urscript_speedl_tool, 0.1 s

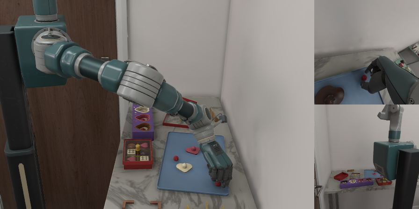R 214 692 905, -1 100 -1, 58 -1 -81, 14, tips 15 27 124, 15 68 125, 7 43 74, -10 40 66, -21 39 60. Base. Camera 716, 1 42 91, 100 -1 0

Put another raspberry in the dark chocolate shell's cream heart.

speedl(in_tool([-0.001, -0.004, 0.004, 0.00, 0.00, 0.00]), a=5)
rq_move(222)
set_thumb([0.000, 0.000, 0.000])
set_index([0.000, 0.000, 0.000])
set_middle([-0.010, 0.000, 0.012])
set_ring([0.000, 0.000, 0.000])
set_little([-0.001, 0.010, 0.011])
set_base([0.000, 0.000, 0.00])
